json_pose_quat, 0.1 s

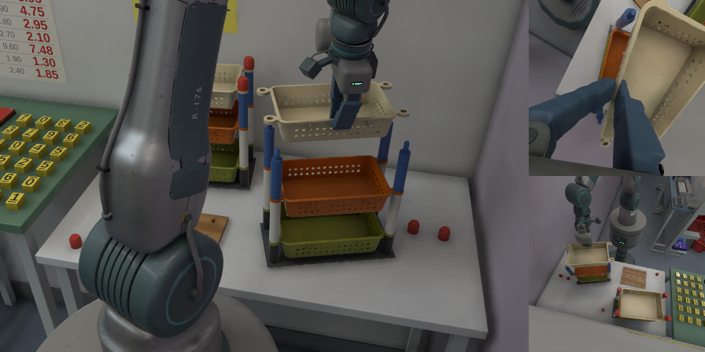R 511 -55 339, 13 8 -99, 82 55 15, 4. Base. Camera -328 -318 849, 73 35 -59, 45 -89 1
{"arm": {"position": [0.511, -0.055, 0.339], "rotation": [0.038, 0.472, 0.878, 0.068], "gripper": 0.004}, "base": [0.000, 0.000, 0.000]}

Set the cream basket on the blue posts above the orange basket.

{"arm": {"position": [0.511, -0.070, 0.316], "rotation": [0.041, 0.475, 0.876, 0.075], "gripper": 0.000}}
